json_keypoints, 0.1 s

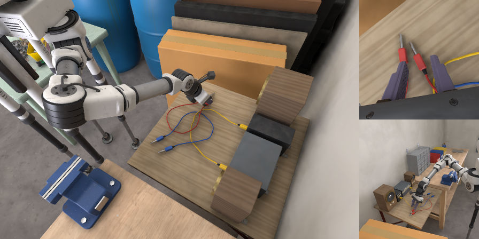R 725 77 47, 34 43 -84, 77 -63 -1, 36. Camera 810 -495 735, -20 53 -82, 96 27 -6
{"arm": {"points": [684.2, 26.3, 148.0, 703.2, 95.0, 47.5, 746.2, 59.8, 46.9]}}

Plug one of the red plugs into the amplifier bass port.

{"arm": {"points": [686.4, 30.6, 130.1, 704.0, 97.4, 28.1, 747.5, 62.7, 28.0]}}
